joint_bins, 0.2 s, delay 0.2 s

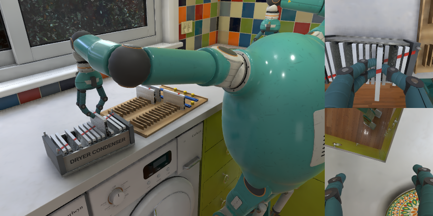R joints 72 104 -36 125 -63 99 -166, 311 -348 201, 1 1 -100, 84 54 1, 126, tips 0 -75 146, 12 74 147, -12 74 147. L joints 113 123 -104 105 -78 93 -80, 277 570 130, -5 2 -100, 13 -99 -3, 5, tips 0 12 145, 12 -10 147, -12 -11 146. Torso joints 477. Base. Camera -514 767 525, 77 -46 -45, -52 -85 -3

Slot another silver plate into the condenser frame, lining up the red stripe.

128 128 128 128 128 128 128 255 128 128 128 128 128 128 128 128 128 128 128 128 128 128 128 128 0 128 128 128 128 128 128 128 128 128 128 128 128 128
